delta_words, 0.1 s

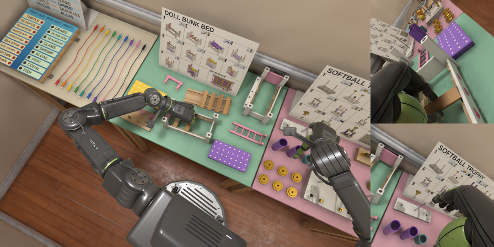R 374 739 182, 0 100 0, 60 0 80, 96, tips 15 -12 123, 21 106 124, 4 106 125, -13 107 122, -28 104 102. L 12 1015 338, 29 96 1, -90 27 34, 7, tips 15 -31 124, 16 -61 125, 6 -46 63, -10 -43 56, -22 -41 51. Base. Camera 1829, -1 95 31, 100 1 0

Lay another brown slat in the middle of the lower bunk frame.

R right 0 tipaway 0 L right 1 down 5 tipnear 3 tipleft 1 close 7t502489497i502510497m500500500r500500500l500499500 B500500500
